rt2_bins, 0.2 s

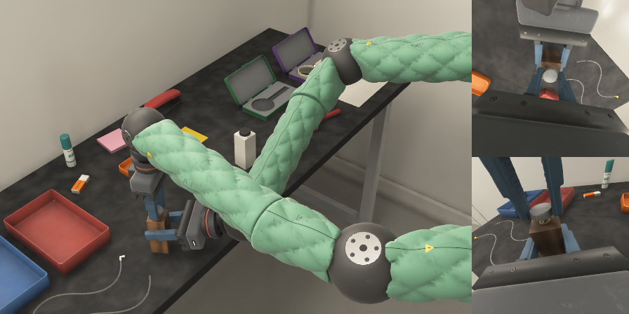R 941 -283 62, 95 -24 -22, -24 -97 0, 40. L 928 -280 123, 0 1 -100, 34 94 1, 29. Camera 823 631 986, -6 -77 -63, -99 10 -3

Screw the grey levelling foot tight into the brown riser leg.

0 128 128 128 128 128 128 186 128 128 128 127 128 43 255
